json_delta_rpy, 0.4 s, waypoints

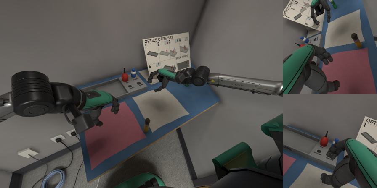R 478 -262 139, 25 41 -87, 93 14 33, 45, tips 15 17 124, 23 77 126, 6 76 126, -9 40 66, -21 39 59. L 358 -10 161, 0 -1 -100, -54 84 -1, 51, tips 15 -14 124, 23 -79 125, 6 -80 126, -10 -40 66, -22 -39 60. Base. Head -23 40. Camera 125 -33 493, 63 -29 -71, -38 -92 4

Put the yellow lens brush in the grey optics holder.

{"right": {"position": {"x": 0.2, "y": -0.2, "z": 0.0}, "index": {"index_x": 0.0, "index_y": 0.2, "index_z": 0.0}, "ring": {"ring_x": -0.1, "ring_y": -0.3, "ring_z": -0.5}, "little": {"little_x": 0.3, "little_y": 0.0, "little_z": -0.2}}, "left": {"position": {"x": -35.3, "y": -141.8, "z": -16.1}, "rotation": {"roll": 13.5, "pitch": -20.8, "yaw": -7.6}, "thumb": {"thumb_x": 0.1, "thumb_y": 0.2, "thumb_z": 0.0}, "index": {"index_x": 0.0, "index_y": -0.2, "index_z": 0.0}, "middle": {"middle_x": 0.8, "middle_y": 0.6, "middle_z": -0.7}, "ring": {"ring_x": 0.0, "ring_y": 0.0, "ring_z": 0.1}, "little": {"little_x": 0.2, "little_y": 0.0, "little_z": 0.1}}, "base": {"forward": 0.1, "left": -0.1, "turn_left": 0.0}, "head": {"pan": 0.1, "tilt": -0.1}}
